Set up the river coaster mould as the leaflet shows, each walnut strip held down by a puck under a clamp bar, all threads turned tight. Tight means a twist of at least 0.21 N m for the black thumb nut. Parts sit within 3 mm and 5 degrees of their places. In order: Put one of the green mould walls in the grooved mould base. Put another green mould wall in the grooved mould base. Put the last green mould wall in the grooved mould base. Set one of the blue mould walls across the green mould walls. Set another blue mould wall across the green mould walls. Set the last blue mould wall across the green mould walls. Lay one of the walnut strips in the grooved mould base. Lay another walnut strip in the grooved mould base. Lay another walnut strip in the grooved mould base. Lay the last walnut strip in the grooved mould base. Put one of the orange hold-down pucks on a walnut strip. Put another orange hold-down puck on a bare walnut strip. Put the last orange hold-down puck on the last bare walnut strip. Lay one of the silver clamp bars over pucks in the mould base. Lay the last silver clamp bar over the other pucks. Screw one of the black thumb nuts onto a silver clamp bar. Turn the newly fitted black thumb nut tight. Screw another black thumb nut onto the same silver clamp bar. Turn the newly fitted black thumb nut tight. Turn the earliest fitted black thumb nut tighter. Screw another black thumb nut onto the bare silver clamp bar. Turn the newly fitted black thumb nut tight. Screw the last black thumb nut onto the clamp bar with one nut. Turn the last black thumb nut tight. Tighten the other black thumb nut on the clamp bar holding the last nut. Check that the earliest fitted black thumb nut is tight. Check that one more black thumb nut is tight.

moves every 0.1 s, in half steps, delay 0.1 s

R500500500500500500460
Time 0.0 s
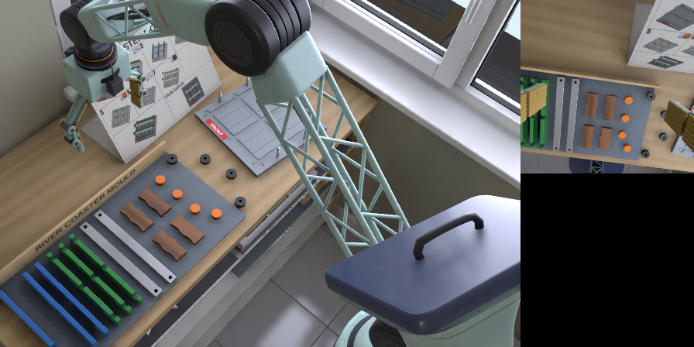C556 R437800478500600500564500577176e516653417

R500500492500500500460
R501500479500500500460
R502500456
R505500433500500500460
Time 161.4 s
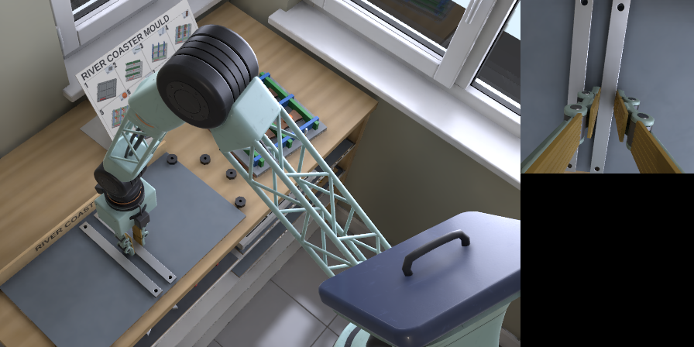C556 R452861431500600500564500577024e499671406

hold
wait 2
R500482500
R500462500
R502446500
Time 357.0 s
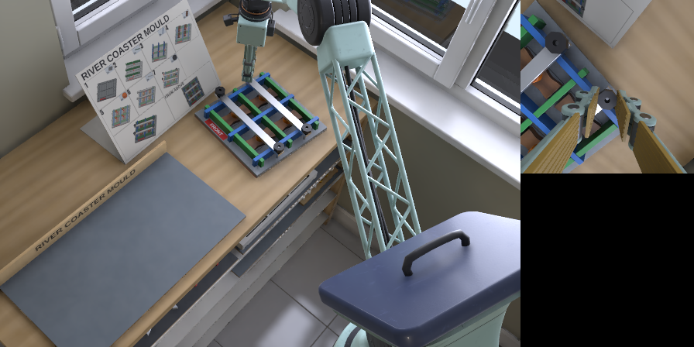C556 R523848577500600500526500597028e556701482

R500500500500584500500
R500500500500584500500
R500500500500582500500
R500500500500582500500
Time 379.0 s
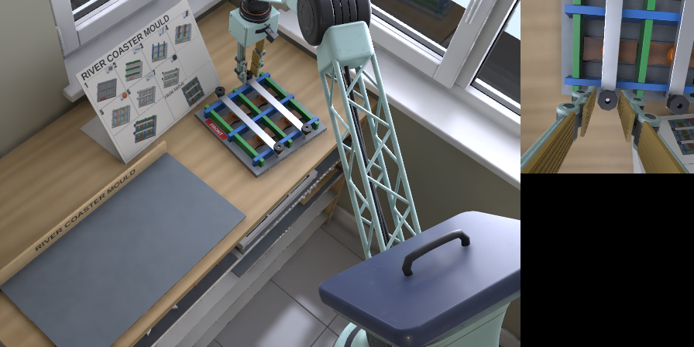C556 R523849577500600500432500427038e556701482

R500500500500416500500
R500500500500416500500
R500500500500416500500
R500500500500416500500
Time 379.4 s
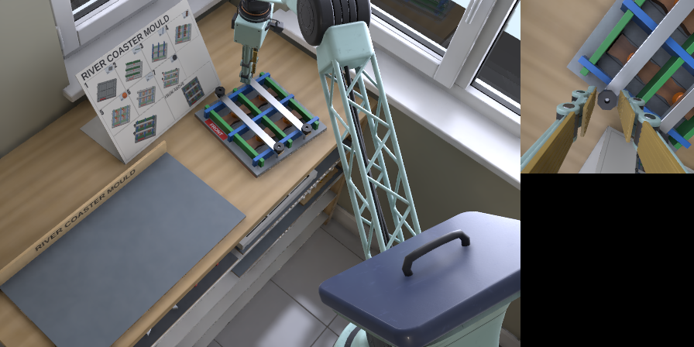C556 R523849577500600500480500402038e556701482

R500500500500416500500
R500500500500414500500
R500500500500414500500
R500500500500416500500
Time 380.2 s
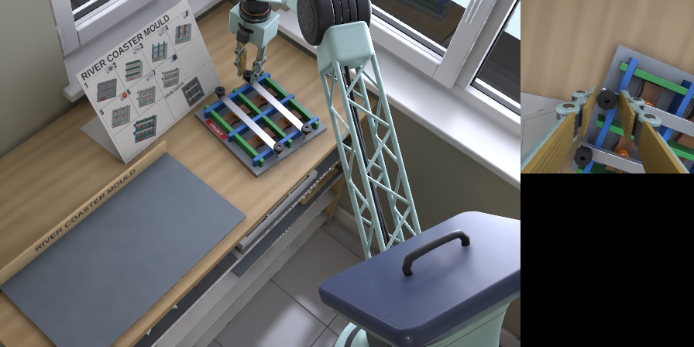C556 R523849577500600500591500458038e556701482

R500500500500416500500
R500500500500416500500
R500500500500416500500
R500500500500416500500
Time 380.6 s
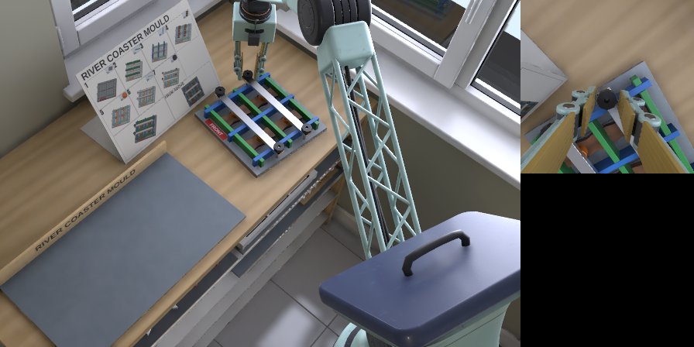C556 R523849577500600500599500511038e556701482

R500500500500416500500
R500500500500418500500
R500500500500420500500
R500500500502418500500
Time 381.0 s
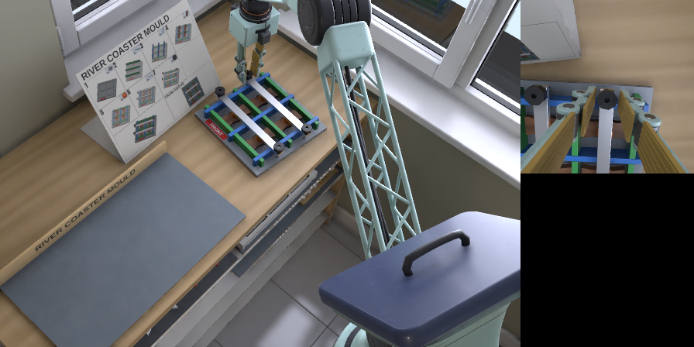C556 R523849577500600500575500567038e557701482

R500500500502416500500
R500500500500418500500
R500500500500420498500
R500500500500420500500
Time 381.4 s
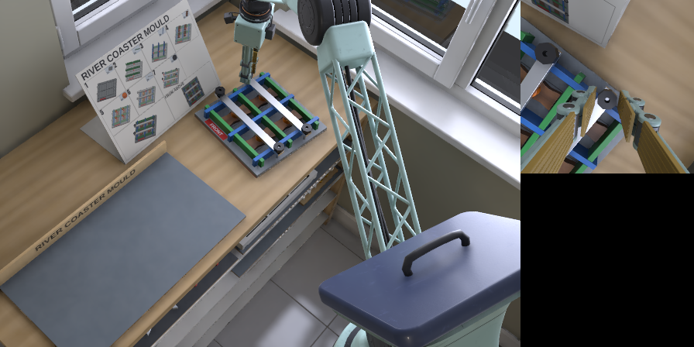C556 R523849577500600500515500599038e556701482

R498500498500420500500
R500500500500418500500
R500500500500418500500
R500500500500442500500
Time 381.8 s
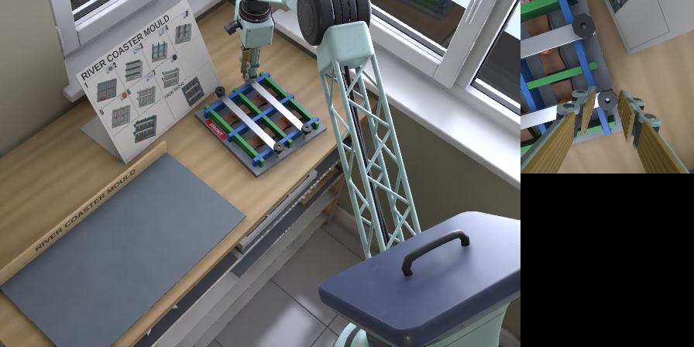C556 R523849577500600500463500593038e556701482

R500500500500474500500
hold
hold
R500500500500502500485
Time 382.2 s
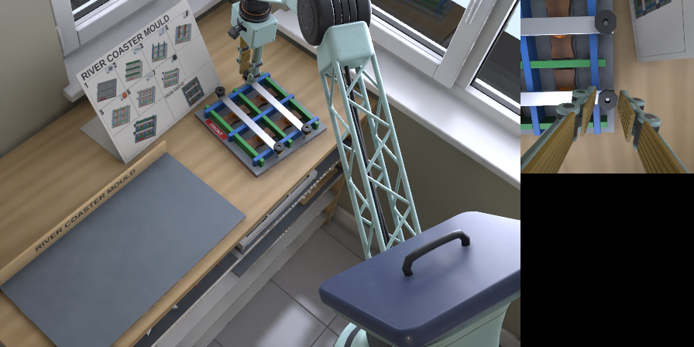C556 R523849577500600500446500584038e556701482

hold
hold
hold
hold
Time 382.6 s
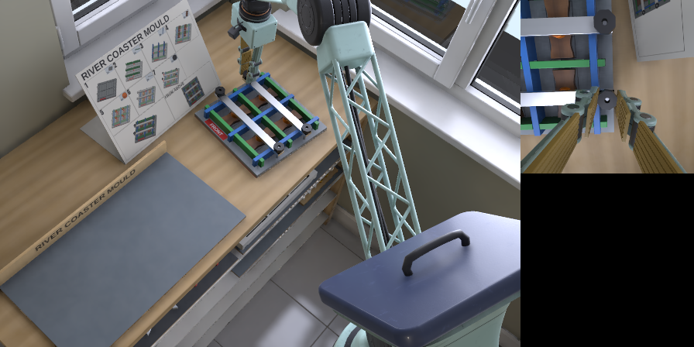C556 R523849577500600500446500584029e556701482

R500500500500524500493
R500500500500558500500
R500500500500578500500
R500500500500582500500
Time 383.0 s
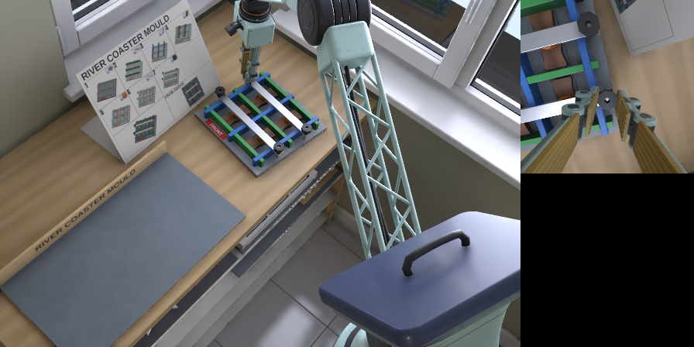C556 R523849577500600500479500598029e556701482

R500500500500582500500
R500500500500582500500
R500500500500582500500
R500500500500582500500
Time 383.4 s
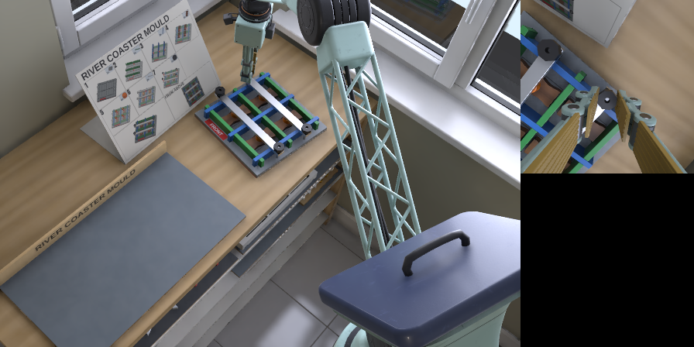C556 R523849577500600500532500595029e556701482

R500500500500584500500
R500500500500584500500
R500500500500582500500
R500500500500582500500
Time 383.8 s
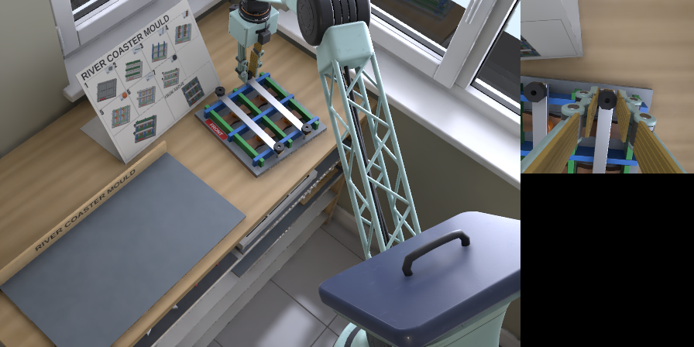C556 R523849577500600500581500559029e556701482

R500500500500582500500
R500500500500582500500
R500500500500580500500
R500500500500568500500
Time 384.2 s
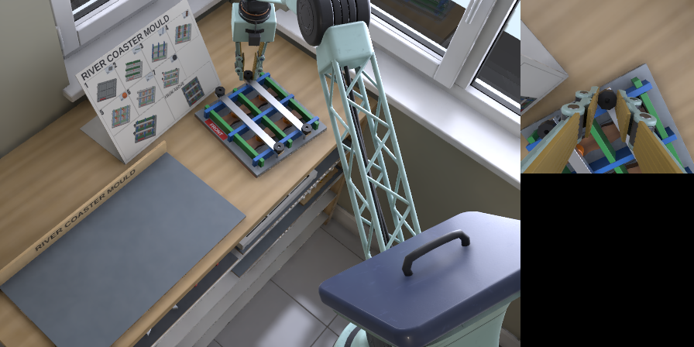C556 R523849577500600500600500495029e556701482

R502500500500552500500
R502500500500546500500
R500500500500544500500
R500500500500544500500
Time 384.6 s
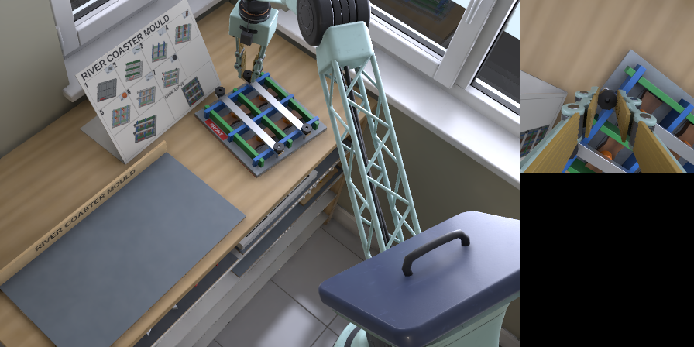C556 R523849577500600500591500459029e556702483

R500500500500544500500
R502500500500544500500
R502500500500544500500
R502500500500544500500
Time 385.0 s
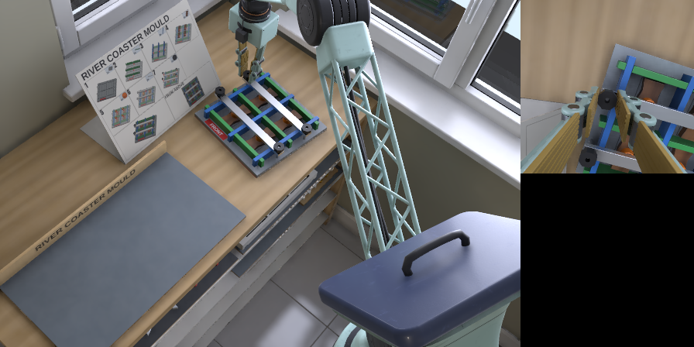C556 R523849577500600500573500432029e556702483

R500500500500542500500
R500500500500526500500
R500500500500510500500
hold
